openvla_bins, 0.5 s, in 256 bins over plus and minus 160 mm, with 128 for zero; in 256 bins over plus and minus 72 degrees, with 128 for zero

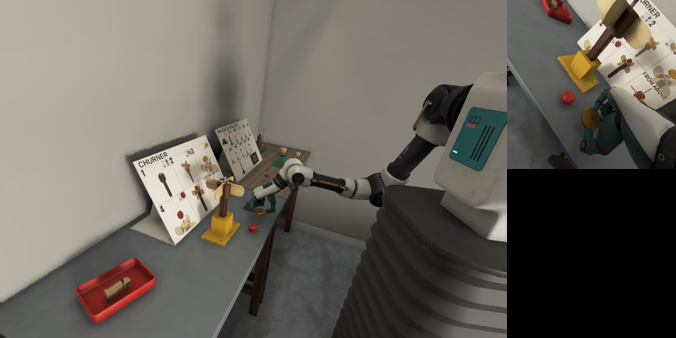R 28 176 940, -11 92 38, -99 -9 -9, 24, tips 16 20 107, 17 73 107, 6 45 63, -10 42 56, -22 42 51. Base. Camera 563, 11 -92 -38

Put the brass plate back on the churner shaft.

113 52 81 129 116 123 22 128 128 128 128 128 128 128 128 128 128 128 128 128 128 128 128 128 128
